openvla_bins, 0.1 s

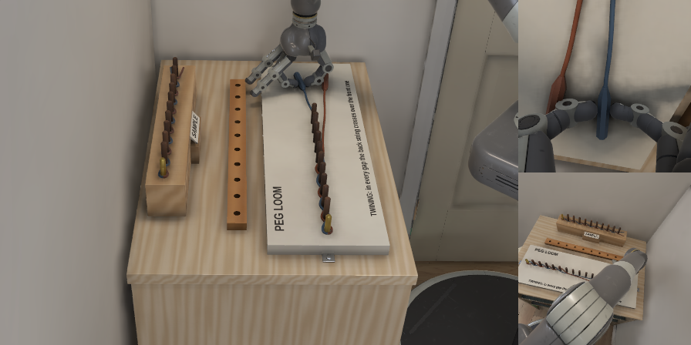R 105 -223 1948, -2 79 62, -97 12 -19, 15, tips 0 -22 158, 30 125 156, 0 17 160, -30 124 157. Base. Camera 1862, 2 -78 -62

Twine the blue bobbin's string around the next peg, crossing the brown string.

128 128 128 128 128 128 20 128 124 128 128 128 128 128 130 128 128 128 128 128 128 128
